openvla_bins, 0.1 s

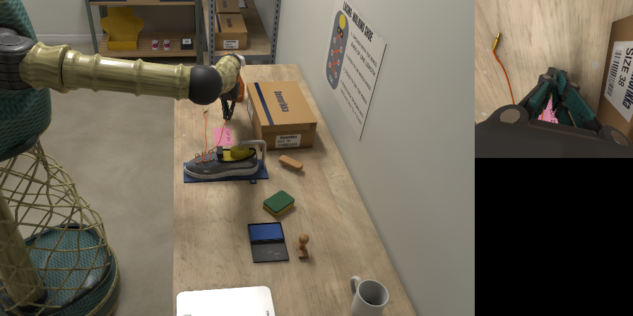R -39 -192 1809, -5 78 62, 97 19 -16, 6. Base. Camera 1032, 4 -77 -63

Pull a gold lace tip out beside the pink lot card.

128 129 132 128 128 128 0 128 128 128
